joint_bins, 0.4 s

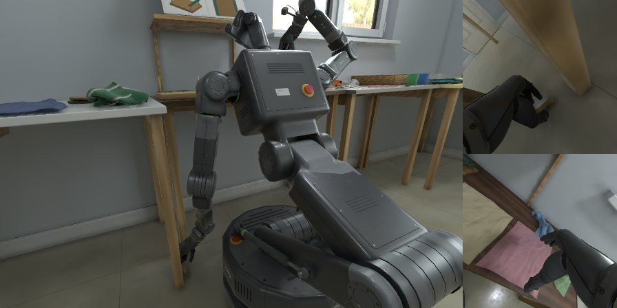R joints 169 63 -68 118 -69 115 -118, 400 -262 954, 0 0 -100, 100 0 0, 96, tips 15 -12 123, 21 106 124, 4 106 125, -13 107 122, -28 104 102. L joints 22 14 -28 44 -39 -47 138, 288 361 39, 0 0 -100, -23 -97 0, 17, tips 15 -24 124, 15 -69 125, 6 -44 74, -10 -40 66, -21 -39 59. Torso joints 5. Base. Camera -564 480 848, 87 -38 -32, -41 -91 -3

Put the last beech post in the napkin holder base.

128 128 128 128 128 128 128 255 128 128 128 128 128 128 128 128 128 128 128 128 128 128 128 137 124 130 109 127 134 135 45 128 128 128 128 128 128 128 128 128 128 128 128 128 128 128 128 128 128 128
